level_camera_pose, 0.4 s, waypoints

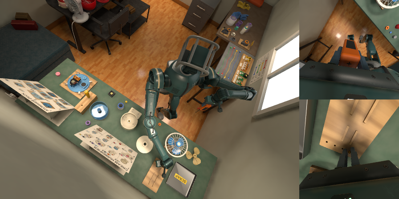R 316 1248 -14, 0 100 0, -99 0 -13, 12. L 617 951 393, 1 100 0, -100 1 9, 42. Base. Camera 1273, 17 91 39, 98 -18 0
R579812247500600500401500487012 L654738348501600500400501509042 B500500500

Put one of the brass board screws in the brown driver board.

R579812247499600500401500487006 L654738348501600500400501509032
